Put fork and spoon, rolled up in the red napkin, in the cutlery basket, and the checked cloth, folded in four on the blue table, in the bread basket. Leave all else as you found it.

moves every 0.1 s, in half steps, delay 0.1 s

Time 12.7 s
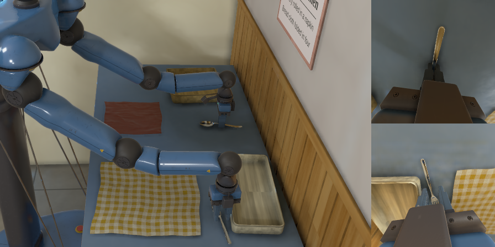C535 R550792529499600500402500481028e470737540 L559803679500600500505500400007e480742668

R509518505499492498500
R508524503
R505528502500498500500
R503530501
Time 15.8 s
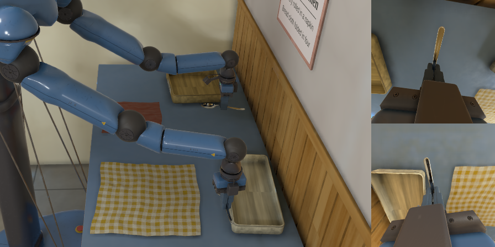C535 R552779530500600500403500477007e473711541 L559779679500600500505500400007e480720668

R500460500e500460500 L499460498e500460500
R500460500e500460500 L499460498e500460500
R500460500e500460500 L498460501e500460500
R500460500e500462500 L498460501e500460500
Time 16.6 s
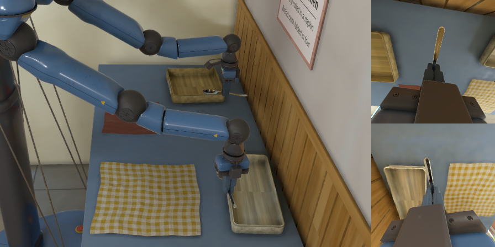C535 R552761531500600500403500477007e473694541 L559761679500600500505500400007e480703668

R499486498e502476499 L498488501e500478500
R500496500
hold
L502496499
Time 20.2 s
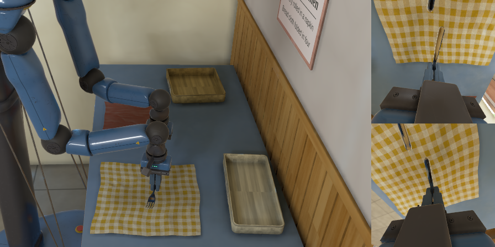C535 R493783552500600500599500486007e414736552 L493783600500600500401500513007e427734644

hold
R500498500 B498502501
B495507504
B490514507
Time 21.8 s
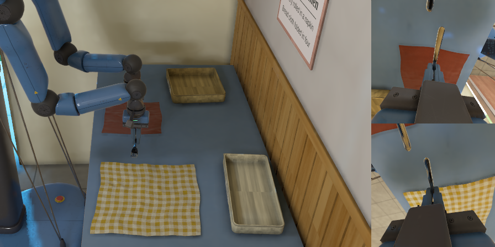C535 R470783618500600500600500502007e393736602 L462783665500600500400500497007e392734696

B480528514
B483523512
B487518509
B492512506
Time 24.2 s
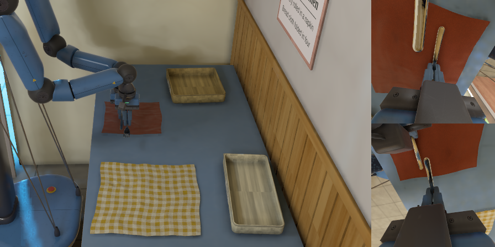C535 R459787650500600500600500507007e384735623 L450803685500600500400500491007e376734714

hold
L500500500
hold
L500498500
R498500501 L499486503
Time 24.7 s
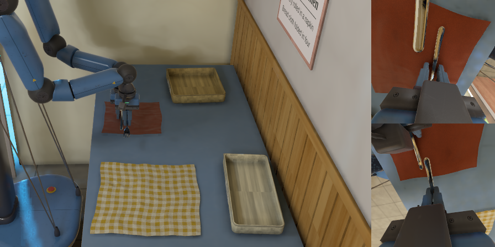C535 R459786650500600500600500508007e384735623 L450803685500600500400500491024e376734714

R499504507 L498472510500500500512
R497506525 L492458527
R496508543 L486452545500500500519
R495510567 L475462565
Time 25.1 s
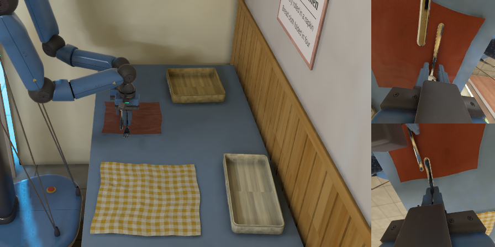C535 R459787652500600500600500507007e385735624 L449797687500600500400500491024e374735715

R493510587 L466474581
R493508594 L457488589
R492510590 L452496589
R492512586 L450502583
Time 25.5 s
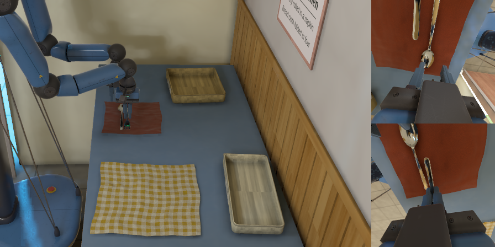C535 R458790670500600500600500508007e388733630 L442791704500600500400500491043e364737721

R492514581 L450504577500502500500
R494524565 L460506560
R496534549 L474504541
R499540529 L487502521
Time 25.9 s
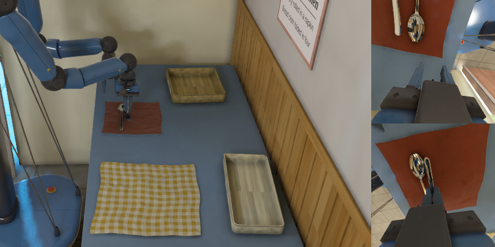C535 R456794687500600500600500508007e393730639 L432792721500600499400500492043e352738723

R498538512
R499526503
R500514500500500500511
L500500500
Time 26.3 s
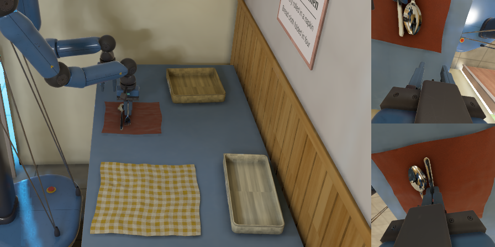C535 R456802691500600500600500508007e395728642 L430792723500600500400500492043e350738723

hold
hold
hold
hold
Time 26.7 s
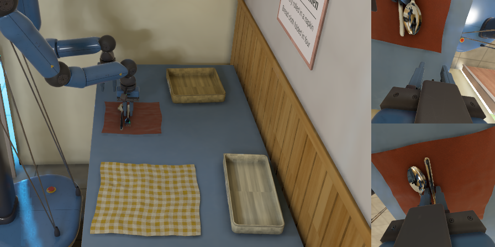C535 R456803691500600500600500508019e395728642 L430792723500600500400500492043e351738723

hold
hold
R499490498
R498476496500500500517
R494464485 L501500497
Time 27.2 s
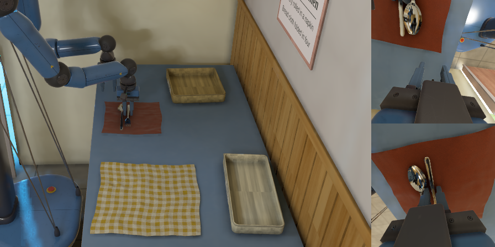C535 R456801691500600500600500508018e395728642 L430792723500600500400500492043e351738723

R486458471500500500524 L504502490
R475466450 L509504481
R464478435 L513506473
R458492424 L511508469
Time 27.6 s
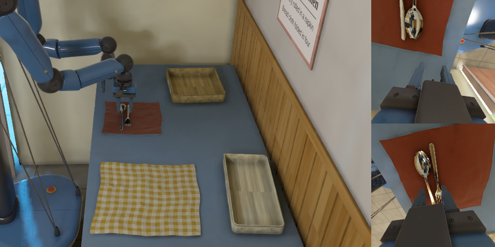C535 R452793683500600500600500507042e389732636 L432793721500600500400500492043e352738723

R456504421 L509508468
R455512423 L505508470
R458514431 L502508473
R468512448 L501506480
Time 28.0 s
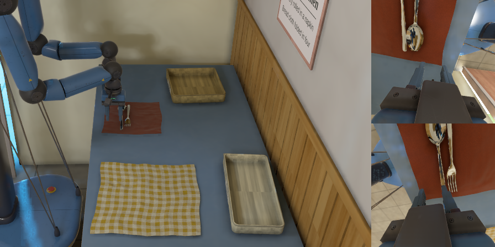C535 R442794666500600500600500507042e376737624 L433795714500600500400500492043e354738723

R480508467 L501504487500500500500
R491504484 L501502493
R498502494
hold
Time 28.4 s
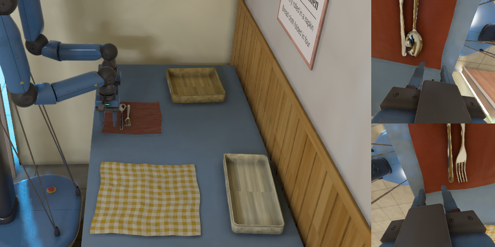C535 R438796659500600500600500508042e369738620 L434796711500600500400500492043e355738723

hold
R502508499 L501508502
R504518498 L503520503
R506526498 L504528505
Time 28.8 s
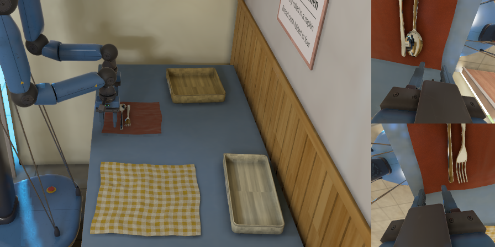C535 R439797659500600500600500508042e369738620 L434797711500600500400500492043e355738723

R506530500 L504530505
R503524501 L503522503
R500514500 L501512502
L498506501
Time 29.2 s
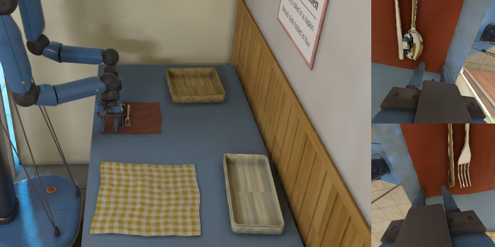C535 R440803659500600500600500508042e370738620 L435803712500600500400500492043e356738723

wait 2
L500500500500500500497
L500500500500500500509
R500504500 L500502500500500500490
L500504500
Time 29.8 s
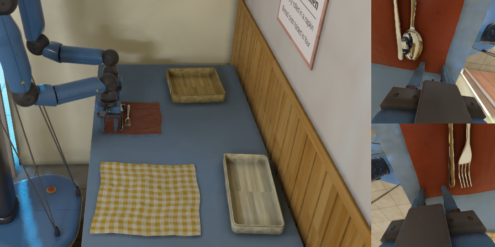C535 R440803659500600500600500508042e370738620 L435803712500600500400500492043e356738723

R500506500 L500506500500500500505
L500508500
L500508500500500500509
R500506500500500500490 L500508500500500500497
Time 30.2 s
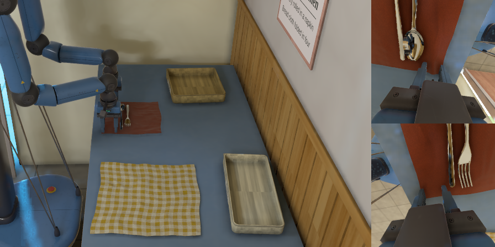C535 R440803659500600500600500508042e370738620 L435803712500600500400500492037e356738723

R498508501 L497508499
R499508503501500502490 L498508496501500502490
R500506504501500502490 L500508496500500500490
R500506504500500500490 L500508496500500500490
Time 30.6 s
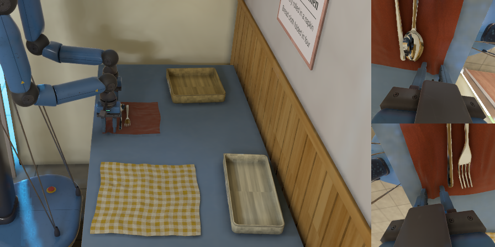C535 R439803659500600500600500508033e370738620 L435803712500600500400500492034e356738723

R500508504500498500490 L500508496500500500490
R500508504501498502490 L500508496500500500490
R500508504501500502490 L500508494
R500506504500500500490
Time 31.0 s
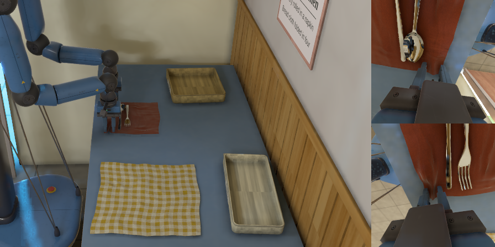C535 R440803660500600500600500508023e371738621 L435803711500600501400500492034e356738723

R500508504500500500490 L500508496498500501490
R500508504 L500508496498500501490
L501508497500500500492
R499508503 L502508499500500500493
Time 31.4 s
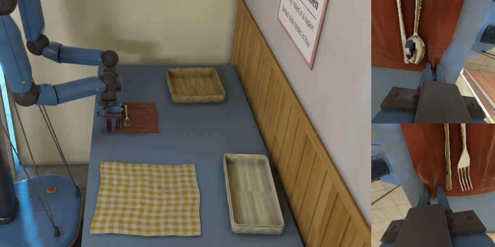C535 R440803661500600500600500508022e371738621 L435803710500600500400500492014e356738722

L500508500
R500508500501500502492
R500508500501500502494
hold
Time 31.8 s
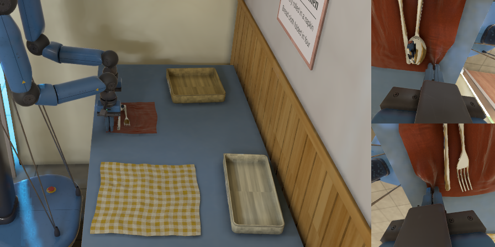C535 R440803661500600500600500508007e371738621 L435803710500600500400500492005e356738722

hold
R500498500499500503500 L501500502500500504500
R503488497499498507500 L503490503499500509500
R511472495499498513495 L509472505499498513495
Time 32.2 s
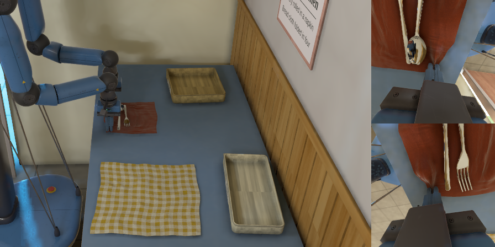C535 R439803661499600500600501508003e371738621 L435803710499600500400499492004e357738722

R517458495499498520500 L514458507499498518500
R526460496498498527500 L525458509498498527500
R536466498496498532500 L536466509498498531500
R546480501497498534500 L546480507497500534500
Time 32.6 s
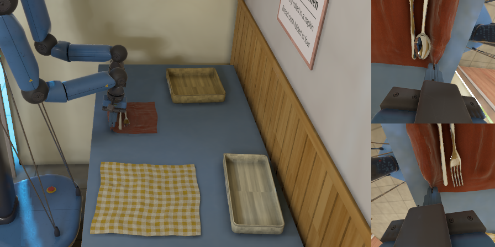C535 R443795660485599499598515509002e381736625 L438796712485599499402485490003e368737721

R550494501497500534500 L551494507496500536500
R546508502498500531500 L548506506498500531500
R540516503497500525500 L540516503499500524500
R527516502498500516500 L525518503498500516500
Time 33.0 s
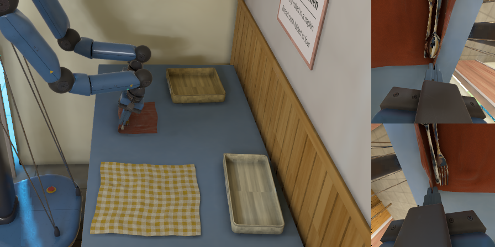C535 R453794660460592497591540509002e403727633 L449794713460592496409460491002e393728720

R513514501499500507518 L513514501499500507518
R504508498 L504508500
hold
hold
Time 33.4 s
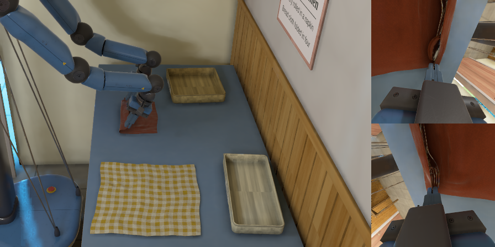C535 R458797661453588496588547509002e415719636 L453797713453588496412453491006e404722720

hold
hold
hold
hold
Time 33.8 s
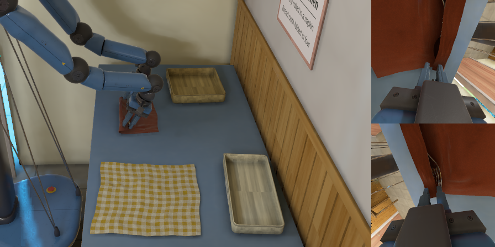C535 R458797660453588496588547509020e414719636 L453797713453588496412453491020e403722720

hold
R505500502 L504498500
R512498502 L511494500
R522490502501500497500 L520488502501500497500
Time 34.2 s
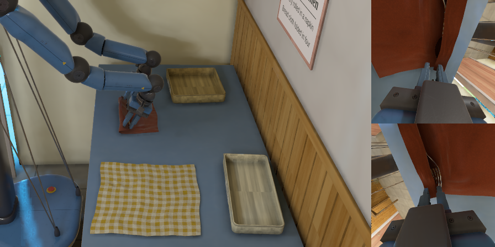C535 R458796661453588496588547509020e415719636 L453797713453588496412453491020e404722720

R531484502501500493509 L531484502501500493509
R538478504502500484500 L540478503500500485500
R543476504501500476519 L544476501501500476519
R547488504501502467500 L548488502503502466500
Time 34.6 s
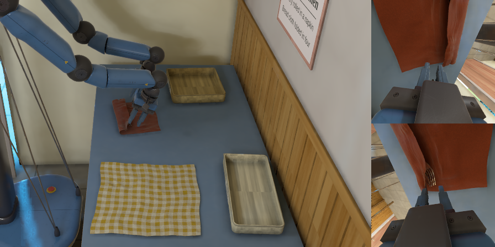C535 R466793661461592497592539509036e417717636 L461793714461592496408461491020e406720720

R552502505504502462503 L554502499504502462522
R552514505504502462500 L554514499504502462500
R550520505504502464500 L552520500504502464500
R536518504503502471500 L539520501504500472500
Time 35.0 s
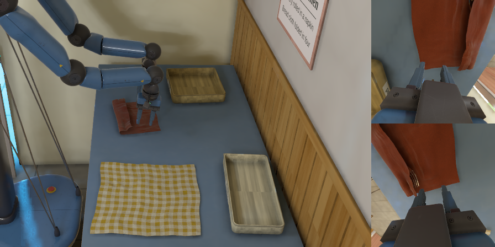C535 R477794662488599499599512508042e411721635 L472794714488599499401488492042e401723720

R523512503501500482500 L526512500501500480500
R512506502501500491500 L511504500
hold
hold
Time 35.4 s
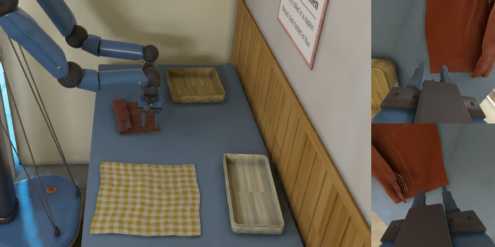C535 R482796663500600500600500508042e409723634 L477796714500600500400500492042e399725720

hold
R504506505500492500500 L492508506500492500500
R509514511500484500500 L481514512500484500500
R511522515500478500500 L475522517500478500500
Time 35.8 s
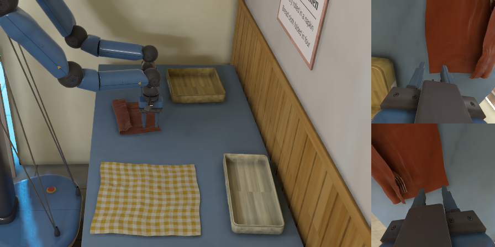C535 R482797664500600500599500512042e409723634 L476797715500600500401500488042e398726720

R513526516500476500500 L473528518500476500500
R509524511500484500500 L479526513500484500500
R504518505500492500500 L491520504
L498510501500498500500
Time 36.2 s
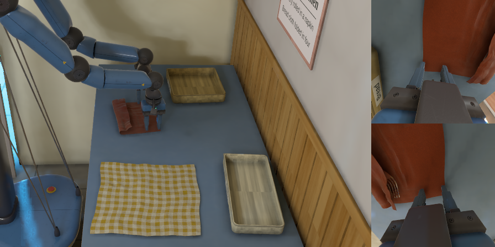C535 R485803667500600500597500526042e414719637 L471803718500600500403500474042e393728721

R499502498
hold
hold
L500502500
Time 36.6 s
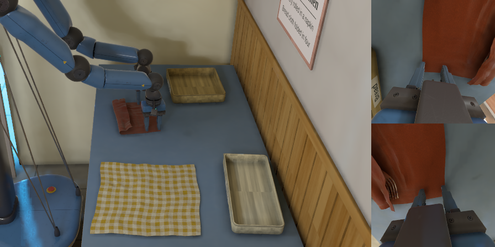C535 R485803666500600500596500527042e415718638 L471803718500600500404500474042e393728721

R499504498 L500504500
R499506498 L500506500
R499508498 L500508500
R500508500500500500490 L500508500500500500490
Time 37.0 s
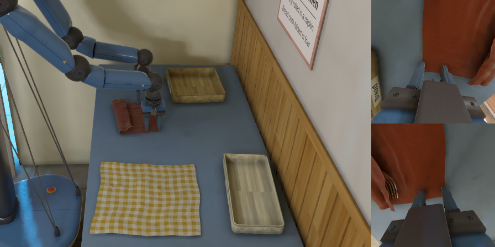C535 R485803666500600500596500526042e415718638 L471803718500600500404500474042e393728721

R498510501 L499508498500500500490
R499510503500500500490 L500508496501500502490
R497510503501502502490
R498510505501500502490 L502510495
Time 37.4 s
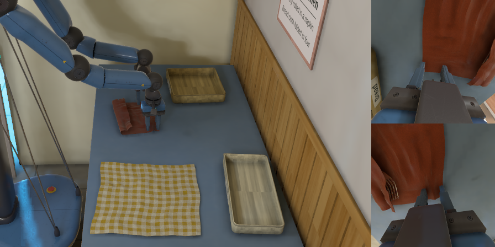C535 R484803667500600500596500526032e415718638 L471803717500600500404500474037e394728721

R498508505500500500490 L500510496500500500490
R498510505500500500490 L500510496500500500490
R498510505 L500510496500500500490
R498510505501500502490 L500510494500502500490
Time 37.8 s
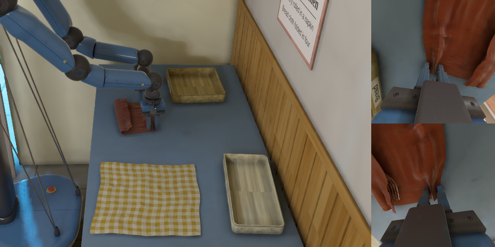C535 R484803667500600500597500526022e415718638 L472803717500600500404500473016e394728721

R498510505501500502490 L500510496501502502494
R498510505500500500494 L500510496499500503494
R498510505500500500494
R499510503501500502500 L502510499500500500500
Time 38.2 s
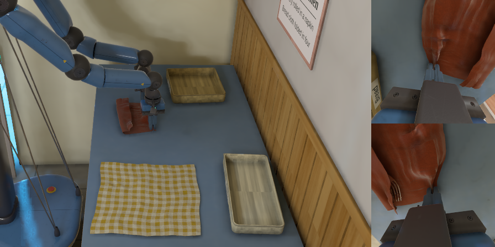C535 R484803668501600500597499526004e415718639 L472803716500600500404500474004e394728721

R498510501501500502495
hold
hold
hold
R498502501502500499500 L497502499501500497500
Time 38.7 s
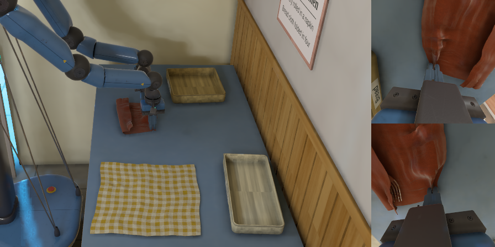C535 R484803668501600500597500526002e415718639 L472803716500600500404500474004e394728721

R495492498502500495500 L496492500502500495500
R493474494502502490500 L492474501502502490495
R488458492505502485500 L486458502504502483500
R476454490506500478500 L473454498506502478500
